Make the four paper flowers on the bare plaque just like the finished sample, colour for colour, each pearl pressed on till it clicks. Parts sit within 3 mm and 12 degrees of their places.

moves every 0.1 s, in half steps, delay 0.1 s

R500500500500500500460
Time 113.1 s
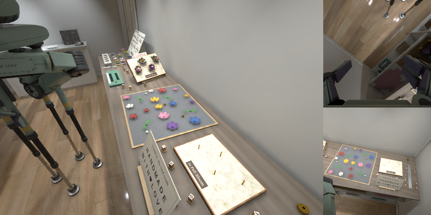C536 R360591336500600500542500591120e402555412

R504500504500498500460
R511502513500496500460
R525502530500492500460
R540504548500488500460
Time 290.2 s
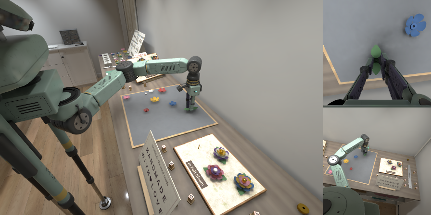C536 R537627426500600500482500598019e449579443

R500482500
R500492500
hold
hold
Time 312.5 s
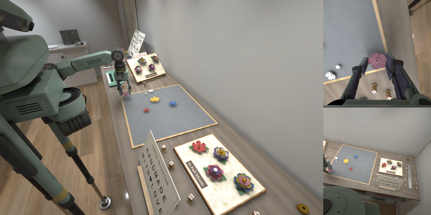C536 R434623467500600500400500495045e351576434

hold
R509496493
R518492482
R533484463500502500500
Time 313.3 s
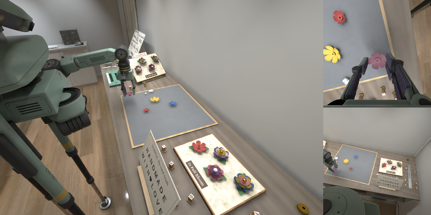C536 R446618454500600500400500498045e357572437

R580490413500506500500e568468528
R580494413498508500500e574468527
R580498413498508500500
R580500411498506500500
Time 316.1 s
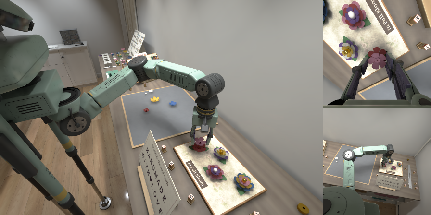C536 R536619355500600500403500523045e472566420

R498514500
R498514500
R500510500
R500508500
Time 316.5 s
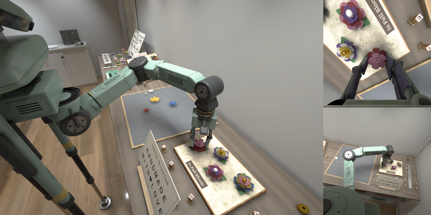C536 R535622355500600500403500523045e472567420

R500510500
R500514500
R500516500
R500510500
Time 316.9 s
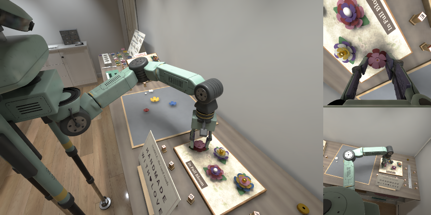C536 R535624355500600500403500523045e473568420

hold
hold
R500500500500500500509
hold
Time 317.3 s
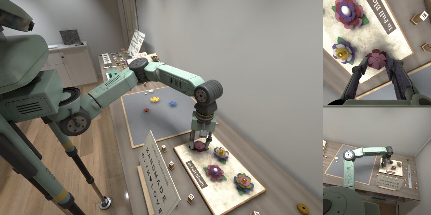C536 R535625355500600500403500523045e473569420

hold
hold
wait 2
R500488500
R498476504500500500491
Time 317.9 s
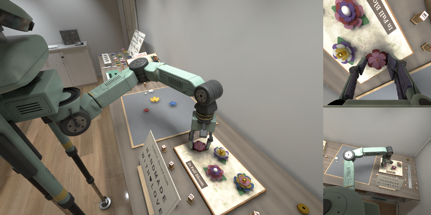C536 R535625355500600500403500523054e473569420

R490466521
R480464544500498500500
R467474573
R457484595500496500500
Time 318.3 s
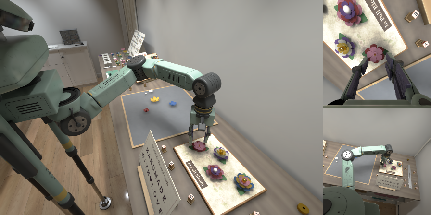C536 R533619359500600500403500523046e469566423

R452494606
R452498604500496502500
R452502606
R450502608502496502500
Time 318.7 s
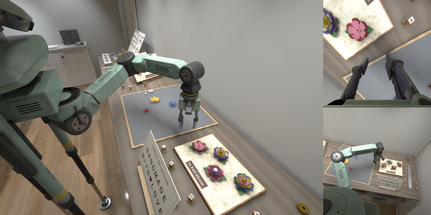C536 R524617379501600500402501521046e454566436

R450500606502496500500
R450500608500496500500
R452500604500496500500
R452502608
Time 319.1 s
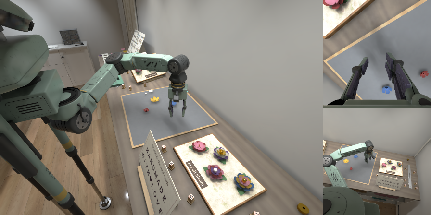C536 R514617401501600500402501518045e436568446

R452500608502496502500
R452500606
R452500604500496502500
R450500608500496500500
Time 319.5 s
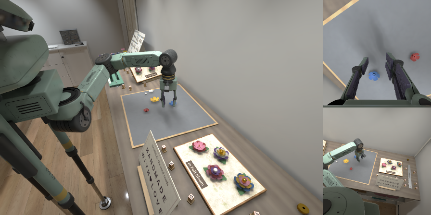C536 R504617423500600500401500516045e419571451

R450500608
R450502608502496500500
R452502604e446490497
R452500606502496500500e449474491
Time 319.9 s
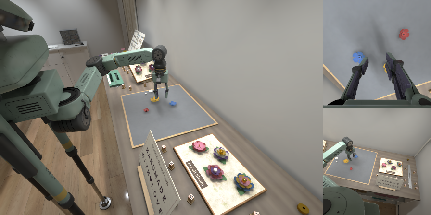C536 R494617445500600500401500513045e405574453

R452498604500496500500e459480492
R452500604500496500500
R452504604502496500500
R455508600
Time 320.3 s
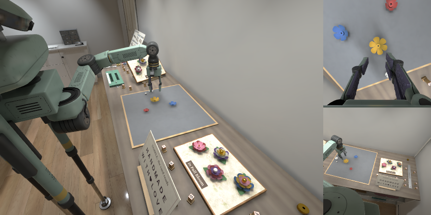C536 R484617467500600499401500510045e396572452

R460518587502496500500
R470528568
R482532539
R495526514
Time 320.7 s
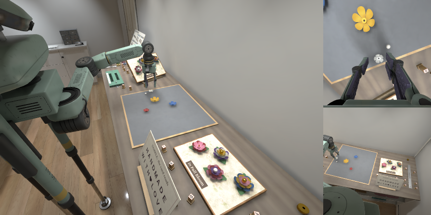C536 R475621485500600500400501508046e393575452

R500514502
hold
hold
hold
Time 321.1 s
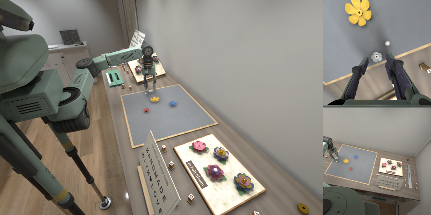C536 R475624487500600500400500508046e392577452

R502510500
R502522500
R502530500
R500530500
R500522500
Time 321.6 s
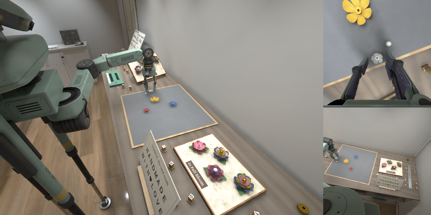C536 R475628487500600500400500508045e392578453

R500514500
hold
hold
R500500500500500502487
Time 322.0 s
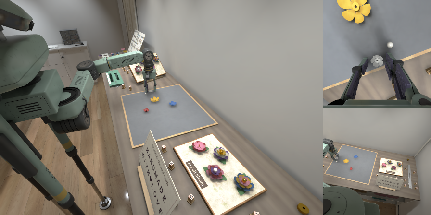C536 R475631487500600500400500508046e392580453

hold
hold
hold
hold
